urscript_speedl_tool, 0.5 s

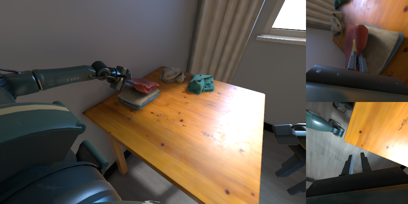R 288 296 108, 0 100 1, 0 -1 100, 22. L -117 351 612, 46 64 61, -35 76 -54, 7. Base. Head 40 38. Camera 1220, 0 62 79, 100 0 0

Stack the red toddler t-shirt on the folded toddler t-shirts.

speedl(in_tool([0.000, 0.000, 0.000, 0.00, 0.00, 0.00]), a=5) # right
rq_move(203) # right
speedl(in_tool([-0.003, 0.086, -0.005, 0.11, 0.00, 0.00]), a=5) # left
rq_move(242) # left
set_base([0.000, 0.000, 0.000])
set_head([0.00, 0.00])
